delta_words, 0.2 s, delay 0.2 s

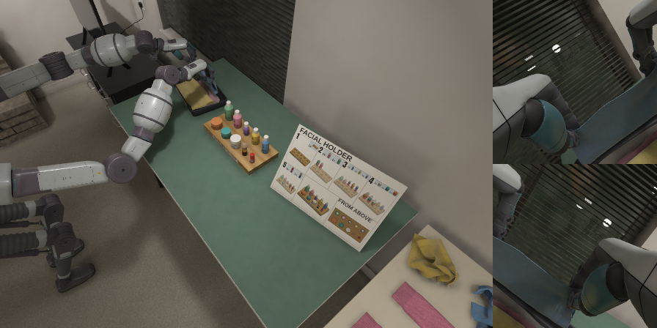R -198 911 1225, 38 87 32, 66 -50 56, 0, tips 22 49 154, 30 66 155, 5 61 155. L -294 911 1389, 46 87 18, -81 50 -31, 0, tips 14 -48 153, 26 -62 154, 4 -64 156. Base. Camera 1054, -1 80 60, 100 1 0

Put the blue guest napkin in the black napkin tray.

R left 10 down 38 near 5 tipnear 4 tipleft 4t502527489i499482493m501492496 L left 9 down 38 near 6 tipnear 2 tipleft 5t510475491i502517493m502512494 B500500500
